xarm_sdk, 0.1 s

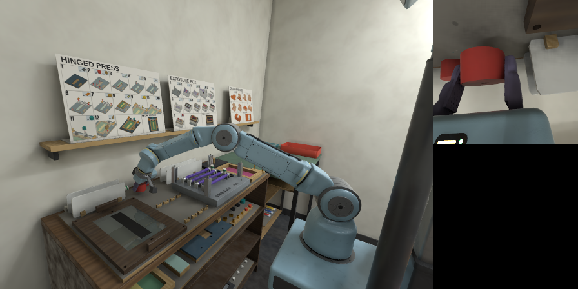R 802 231 856, 49 9 -87, -17 98 0, 51. Base. Camera 63 704 1254, 54 -81 -21, -82 -57 6
arm.set_servo_cartesian([802.1, 231.0, 856.2, 179.8, 30.1, -170.1])
arm.set_gripper_position(597)
base.move(0.0, 0.0, 0.0)

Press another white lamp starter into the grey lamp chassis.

arm.set_servo_cartesian([759.5, 229.7, 868.4, 180.0, 30.1, -169.9])
arm.set_gripper_position(483)
